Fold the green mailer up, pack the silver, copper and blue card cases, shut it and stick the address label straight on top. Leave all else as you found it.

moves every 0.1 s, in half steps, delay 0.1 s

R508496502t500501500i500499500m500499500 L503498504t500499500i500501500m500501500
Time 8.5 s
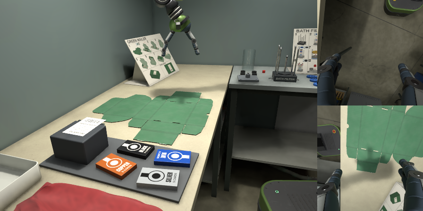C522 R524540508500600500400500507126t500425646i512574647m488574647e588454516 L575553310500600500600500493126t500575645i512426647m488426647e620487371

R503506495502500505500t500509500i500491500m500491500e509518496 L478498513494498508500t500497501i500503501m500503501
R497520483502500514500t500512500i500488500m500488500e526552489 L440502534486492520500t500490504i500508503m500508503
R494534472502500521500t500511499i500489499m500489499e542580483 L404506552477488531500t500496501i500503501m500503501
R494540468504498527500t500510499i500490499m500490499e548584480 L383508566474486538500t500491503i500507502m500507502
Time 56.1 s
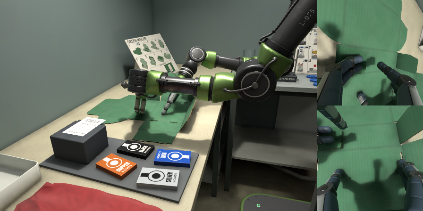C522 R509594488454588516527496596126t500426646i512572647m488573646e624554495 L481588477487584553521450584033t500525646i512476647m488473647e566545405

hold
L496502498m500499500
hold
Rm500480505
Rt500504501 Lm500500501
Lm500501500
hold
Rm500479505
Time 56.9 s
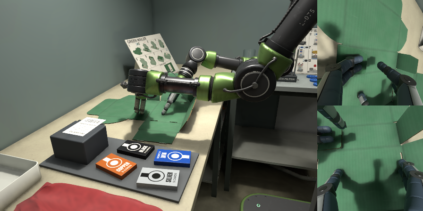C522 R509594488454588516527496596126t500426645i512572647m488574646e624554495 L481588477487584553521450584033t500525646i512476647m488474647e566545405

Lm500501500
L497496496498500499500t500495500i500505500m500505500
Rm500478505 L493482487493502501500
L487468478487504500500t500495500i500505500m500505500
L480464469479506501500t500495500i500505500m500505500
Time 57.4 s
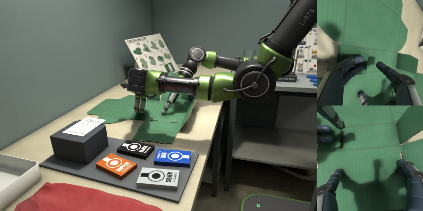C522 R509594488454588516527496596126t500426645i512572647m488573646e624554495 L481588476487584552521451585026t500522646i512479647m488478647e565545405

Rt500505502m500477505 L477470466474506498500t500495500i500505500m500505500
L478480464470506498500t500495500i500505500m500505500
L478490464468506497500t500495500i500505500m500505500
L480498465468504497500t500495500i500505500m500505500
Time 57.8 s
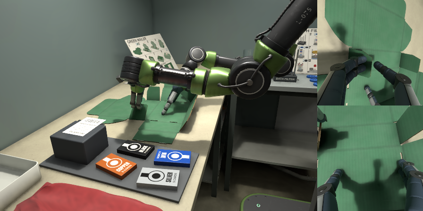C522 R509594488454588516527496596126t500426645i512572647m488573646e624554495 L478583471489590542524461589015t500516646i512484647m488484647e562543405

Rt500505503m500476506 L483504467470504498500t500497500i500505500m500505500
L484508469470502498500t500500499i500506500m500499500
Rt500506503 L487510473472502497500i500506500m500498500
Rm500476506 L486512475472502497500t500502500i500506500
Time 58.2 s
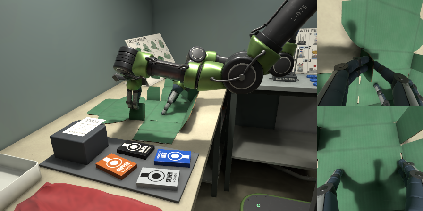C522 R509594488454588516527496596126t500426646i512572647m488573646e624554495 L475583465491596527526476594006t500513646i512490647m488488647e557540407

Rt500506502m500475507 L489512478477502497500t500493498i500505498m500506498
L492508485t500483493i500510494m500514495
L496506491t500476487i500516490m500520491
Lt500480489i500518490
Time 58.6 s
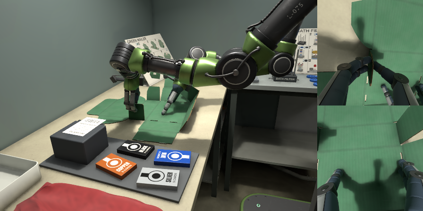C522 R509594488454588516527496596126t500426646i512572647m488573646e624554495 L474584461493599514526488596000t500510644i512494646m488492645e554537409

Rt500506502m500474506 Li500519490
Lm500514494
hold
Rt500506502m500473506
hold
hold
Rm500472506
Rt500507502
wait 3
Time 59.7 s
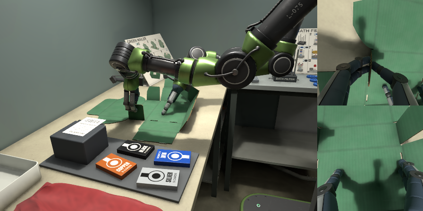C522 R509594488455588516527496596126t500426645i512572647m488573646e624554495 L473585461493599513526489596000t500508643i512494646m488494644e554537409

Rm500471506
hold
Lm500515493
hold
Rt500508503m500470506
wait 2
Rt500508504 L514494498502502514500
Rm500469506 L530484493503502529500
L546478490506502541500
L556480486508502547500
Rt500509503m500469505 L562484484507502548500
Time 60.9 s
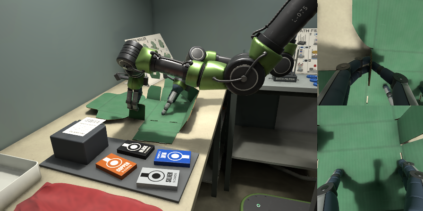C522 R509594488455588516527496596126t500426646i512572647m488573646e624554495 L476583460481597514528491596000t500508643i512494646m488494645e562542407

L564490485507502548500t500482491m500515491
L566498484508500547500
L566508484509498547500
Rt500510503 L566516484509498547500
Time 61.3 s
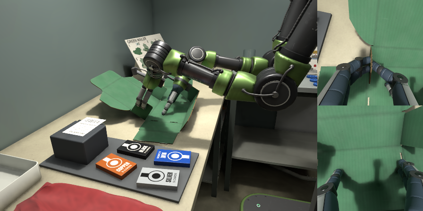C522 R509594488455588516526496597126t500426645i512572647m488572646e624554495 L484580459456588518530496595000t500509644i512495645m488495644e581552401

L564524485509498547500
Rm500469506 L556532486509496543500t500481490i500517492
L549538487509496539500
Rt500510503 L536532491507498526500
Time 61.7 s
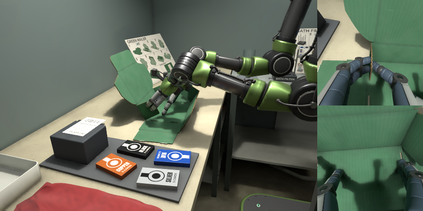C522 R509594488454588516526496597126t500426645i512572647m488572646e624554495 L493582457434573521529499596000t500509644i512495645m488495644e601556393

L522524493
Rt500511503 L510516498500500504500
hold
Rt500511504
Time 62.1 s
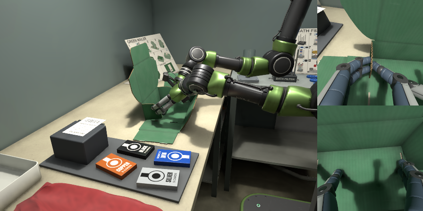C522 R509594488454588516526496597126t500426645i512572647m488572646e624554495 L497585456426563522528500596000t500509644i512495645m488495644e610556389

hold
R504526500
R503488499501500498500m500469507 L503512499498500499500
R503442499500500500500 L505514498500500500500
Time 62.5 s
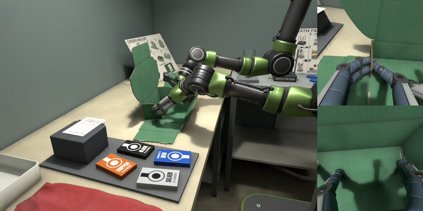C522 R509594488455588516526496597126t500426645i512572647m488571647e624554495 L497585456425563522527500596000t500509644i512495645m488495644e611556389

R509398496498504508500 L507518499499498502500
R522366493498506517500t500498500m500494501 L507520499501498503500
R553370484496510525500t500492498m500520496 L508520497
R582390477496510529500t500492497m500526494 L508522497501498503500
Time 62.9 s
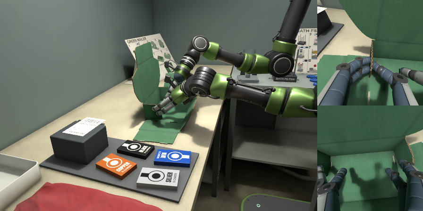C522 R510579488451586517528497596108t500434648i512572647m488546653e625554495 L498586455424561521527500596000t500509644i512495645m488495644e612556388

R611428467494510529500t500495498m500521495 L507524499
R630460461495510527500 L507524499499498502500i500516493m500515492
R643484457496510525500m500505498
R646498456497510523500
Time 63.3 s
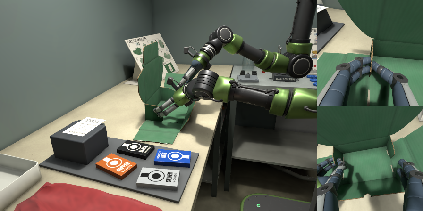C522 R527568483440578517533505594126t500428646i512572647m488571648e643556495 L499587455422559521526500597000t500509644i512495645m488495644e614556387

R641512457498510521500
R625528463496508521500 L502516501499500497500
R584558476
R539588489
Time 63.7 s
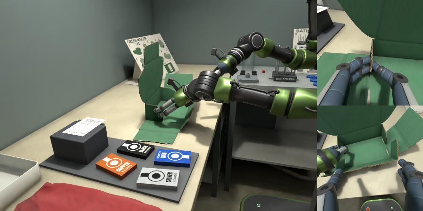C522 R548570477432571520537510592126t500427646i512572647m488572647e671552501 L499587455421558521525500597000t500509644i512495645m488495644e614556387

R497604501500502504500
R477602506
R476574508
R484542505500500500500
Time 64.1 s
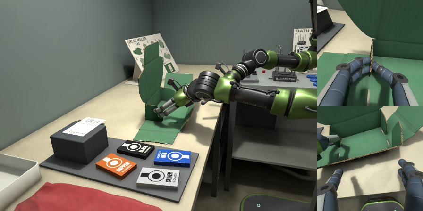C522 R549585476430569520538512592126t500427646i512572647m488572647e678549504 L499587455421558521525500597000t500509644i512495645m488495644e614556387

hold
hold
hold
hold
hold
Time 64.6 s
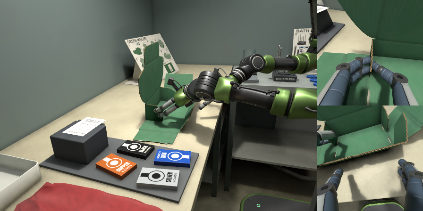C522 R548588477430569520538512592126t500427646i512572647m488572647e677550503 L499587455421558521525500597000t500509644i512495645m488495644e614556387

hold
hold
R501500498 Li500516493m500516491
hold
hold
R500502500
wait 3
R481494506 L500516500
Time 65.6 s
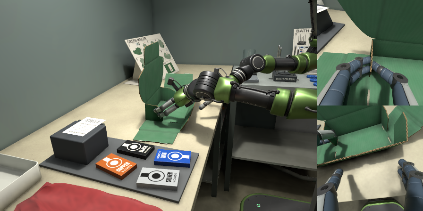C522 R548588477430569520538512592126t500427646i512572647m488572647e677550503 L499587455421558521525500597000t500509644i512495645m488495644e614556387

R462488512 L499518502
R447484516
R443482516 L499518502498502495500
R447484516
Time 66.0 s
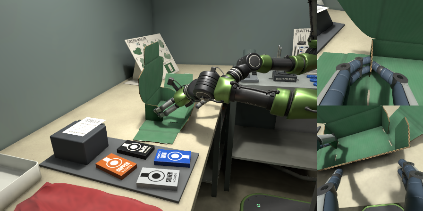C522 R544587478430569520538512592126t500427646i512572647m488572647e673551501 L499587455421558521525500597000t500509644i512494645m488495644e614556387

R452488514 L499516502499502497500
R465492511t500499499 L501518503502502510500
L502518501507500522500
L501514503507500526500
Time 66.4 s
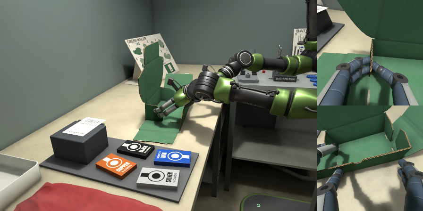C522 R537585480430569520537511592126t500428646i512572647m488572647e667553498 L499587455421557521526500597000t500508644i512494645m488495644e614556387

L497510501508500524500
L495506502506500523500t500480488i500517491m500513494
Rt500499500 L493506501506500523500
hold
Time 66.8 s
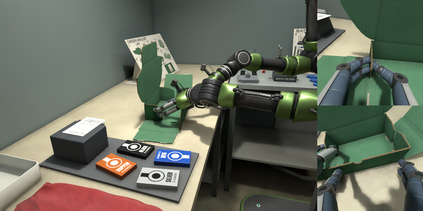C522 R536584480430569520537511592126t500427645i512572647m488572647e666553498 L498587456415547523526499597000t500509644i512494646m488495644e617555385

hold
hold
hold
Rt500501500
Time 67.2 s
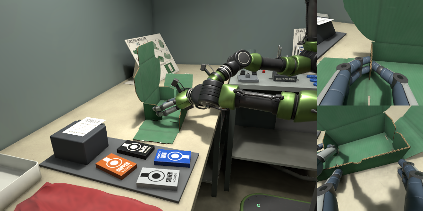C522 R536584480430569520538512592126t500426645i512572647m488572647e666553498 L498586456413544522525501597000t500508643i512494646m488494644e617555385

hold
hold
R524490515496496494500t500505500i500496500m500496500
R545480534494490486500t500513500i500488500m500488500
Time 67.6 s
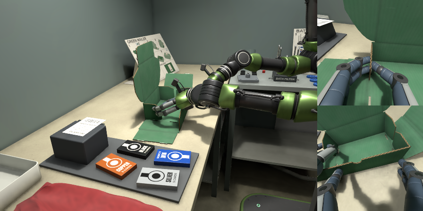C522 R536584480430569520538512592126t500427645i512572647m488572647e666553498 L498586455413543522525502597000t500508643i512494646m488494644e617555385

R558476568490486484500t500513500i500488500m500488500
R552476596489486486500t500512500i500489500m500489500
R545480619489486490500t500512500i500489500m500489500
R537482629489488490500t500512500i500489500m500488500
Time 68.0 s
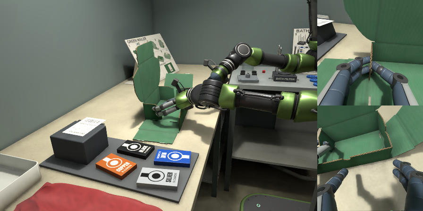C522 R543582489435575513533513593101t500441645i512559647m488559647e670552493 L497586455413543522525502597000t500508643i512494646m488494644e617555385

R534482636490488493500t500512500i500489500m500489500
R533484638491488491500t500512500i500489500m500489500 L501516503506502510500
R534484641491488491500t500512500i500489500m500488500
R534486641489488490500t500511500i500488500m500488500
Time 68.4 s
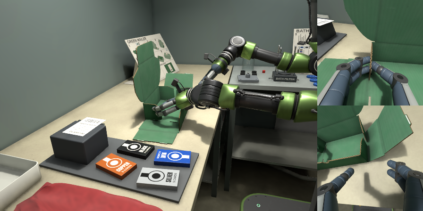C522 R548579509437578504527517595072t500456646i512545647m488545647e663553485 L497586455413543522525502597000t500508643i512494646m488494644e617555385

R533486643489488490500t500505500i500490500m500490500
R525488641489488490500t500504500i500495500m500495500
R496492631488492494500t500504499i500498499
R461500615483496498500t500512497i500492498m500492498
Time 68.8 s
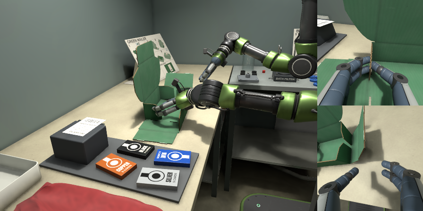C522 R553577530441580495521522595051t500465646i512534647m488533647e648556490 L497586455412543522526502597000t500508643i512494646m488494644e617555385

R424508587480502503500t500504499i500496499m500496499
R398514560480506508500t500497501i500500501m500500501
R382518541479508510500m500503501
R375518528480510512500
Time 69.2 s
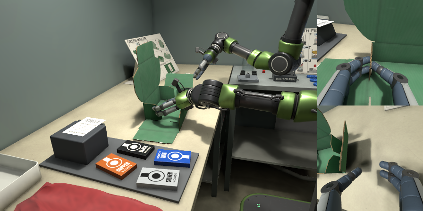C522 R545577546440579486520532593041t500471644i512530646m488530646e635555505 L497586455412543522526502597000t500508643i512494646m488494644e617555385

R373520525479510514500
R379520521482510513500
R411514515487508509500
R447508507
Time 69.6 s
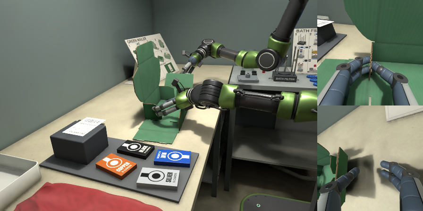C522 R525580550435573480522543587047t500467645i512532647m488532647e625552514 L497586455412543522526502597000t500508643i512494646m488494644e617555385

hold
hold
hold
hold
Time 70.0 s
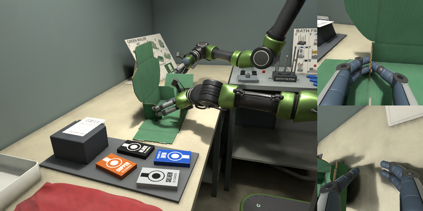C522 R519581551433571479523547585047t500467645i512532647m488532647e621551517 L497586455412543522526503597000t500508643i512494646m488494644e617555385

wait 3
R499498497
hold
hold
R496484473500502500500
R491470448
R485458427498500499500
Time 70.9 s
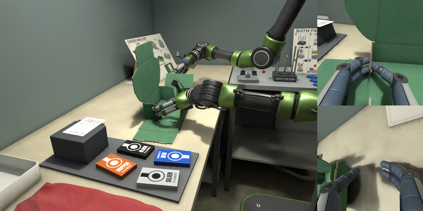C522 R518581550433571480523547585047t500467645i512532647m488532647e622551516 L497586455412543522526502597000t500508643i512494646m488494644e617555385

R482452421495500497500
R478452419492498498500
R477456418490498497500
R474464415492496498500
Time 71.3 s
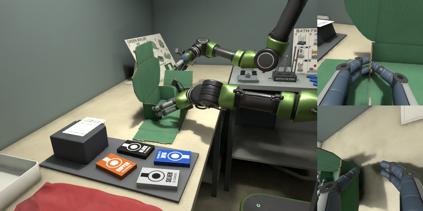C522 R516574539433571479524548585047t500467645i512532647m488532647e623552511 L497586455412543522526502597000t500508643i512494646m488494644e617555385

R473472412492496498500
R474484410
R475494413494498499500
R477510418495498497500
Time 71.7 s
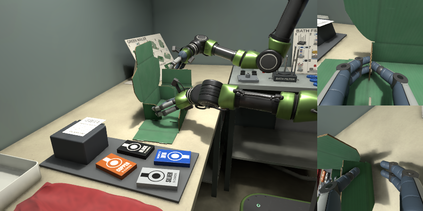C522 R513569526435571474523551583047t500467645i512532647m488532647e624553508 L497586455412543522526502597000t500508643i512494646m488494644e617555385

R478524428
R482542443494498499500
R485554459
R489556474503498499500
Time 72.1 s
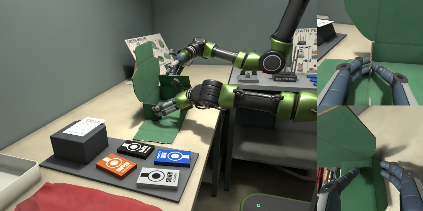C522 R509572514436571472523553582047t500468645i512532647m488532647e625554505 L497586455412543522526502597000t500508643i512494646m488494644e617555385

R490550484511500497500
R494536490513500497500
hold
hold
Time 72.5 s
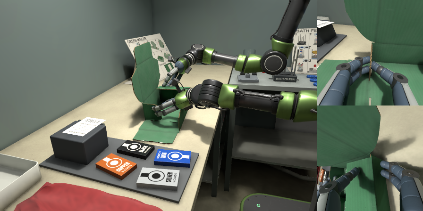C522 R508579511436572474523551583048t500467645i512532647m488532647e625554503 L497586455412542522526503597000t500508643i512494646m488494644e617555385

hold
hold
hold
hold
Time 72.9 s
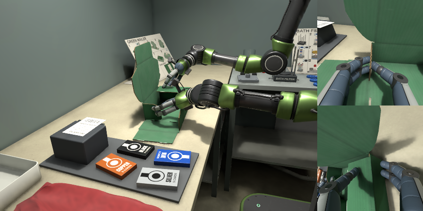C522 R508580511436573475523550584048t500466645i512532647m488532647e625554503 L497585455412542522526504597000t500508643i512494646m488494644e617555385

R497510496512498495500i500494500m500495500 L505518503509500505500
R496518494522498493500 L505520503508500502500
R496526494530498490500i500494500m500495500 L505522503509500500500
R498530495532500490500i500494500m500495500 L506522501509502500500
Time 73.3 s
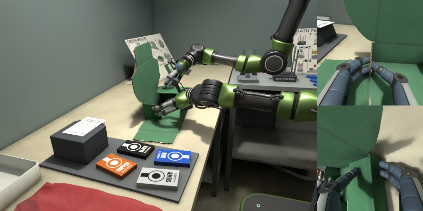C522 R508581511437575477523546586045t500466645i512528647m488529647e625554503 L497586455412543521525504597000t500508643i512494646m488494644e617555385

R500534496535500489500i500494500m500495500 L506520501506502501500
R500534496539500489500i500494500m500495500 L504520502504502502500
R499534497545500487500i500494500m500495500
R496532498548500486500t500501500i500494500m500495500 L504518502
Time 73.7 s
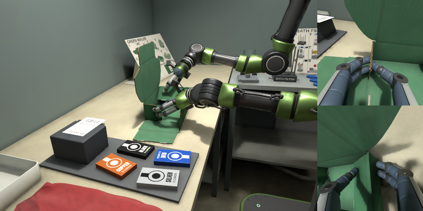C522 R508586510441580491525528593039t500466645i512521647m488523647e625554502 L498587455414547521524500597000t500508643i512494646m488494644e617556385

R498526499548500486500t500501500i500494500m500495500
R497520501545500487500i500494500m500495500
R499514502529500492500i500499500m500495500
R500508504511500497500i500500499m500495500
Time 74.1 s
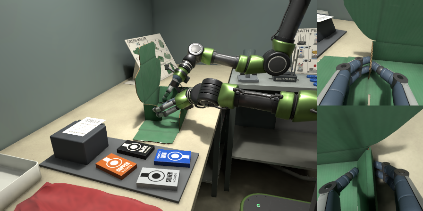C522 R508591510447584512526503597034t500465646i512515647m488517647e625554500 L498587455414547521524500597000t500508643i512494646m488494644e617556385

R502502505492500503500m500495500
R502500505479500505500m500494500
R503500504474500507500t500510498i500492497m500494497
R503500504474500507500t500521495i500485495m500488494
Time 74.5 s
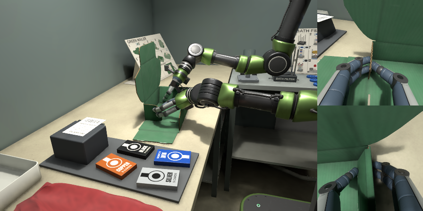C522 R508591511447584513526501597032t500465646i512515646m488513647e625554499 L498587455414547522524500597000t500508643i512494646m488494644e617556385

Rt500528491i500481492m500482491
Rt500521493m500482491
R499498497i500483494m500481492
Ri500483493m500480491
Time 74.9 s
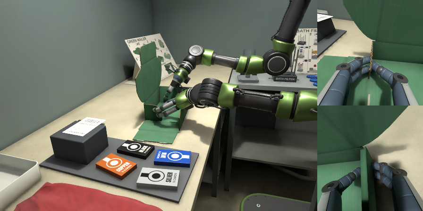C522 R508592512445583504526513596018t500474644i512509645m488511646e625554500 L498587455415547522525500597000t500508643i512494646m488494644e617556385

Rt500518494i500482493m500480491
Ri500483492
Rt500514495
Rm500482491
